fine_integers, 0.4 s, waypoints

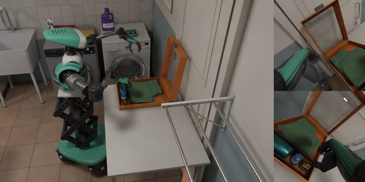R 425 -101 185, 5 0 -100, 99 16 5, 31, tips 15 24 124, 21 70 125, 4 70 125, -13 70 122, -28 72 109. L 549 258 323, 13 -22 -97, -97 19 -18, 46, tips 15 -16 124, 21 -78 125, 4 -77 125, -12 -78 121, -28 -80 109. Base. Camera 370 -1726 1418, 7 78 -62, 99 -10 -1
42521,-10136,18453,20162,23604,503,3092,1524,2400,12396,2125,7008,12519,395,6975,12502,-1253,7020,12200,-2781,7246,10945,54899,25835,32311,19402,-23925,4028,4649,1514,-1594,12391,2100,-7764,12529,442,-7723,12508,-1233,-7812,12146,-2770,-7998,10886,0,0,0

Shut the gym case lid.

43450,-7731,26273,19902,22624,1809,3067,1540,2387,12397,2123,6968,12529,395,6904,12498,-1256,7014,12203,-2775,7230,10944,59270,24856,33955,22757,-19037,7852,4649,1523,-1570,12391,2096,-7770,12526,445,-7679,12504,-1230,-7821,12144,-2765,-8016,10884,16,6,2
